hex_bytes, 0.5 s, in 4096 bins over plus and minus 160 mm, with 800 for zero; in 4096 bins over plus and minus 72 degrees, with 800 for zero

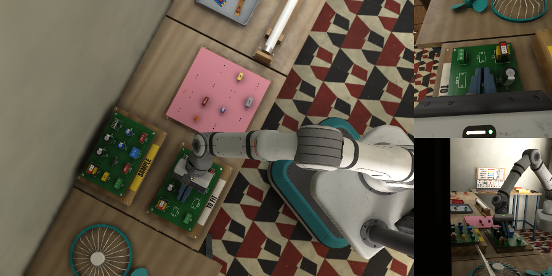R -82 1395 -57, -35 64 -68, -89 0 46, 4. Camera 1430, 0 100 9, 100 0 0

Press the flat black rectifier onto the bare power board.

7887F48BB7FA7FB7F9FF8
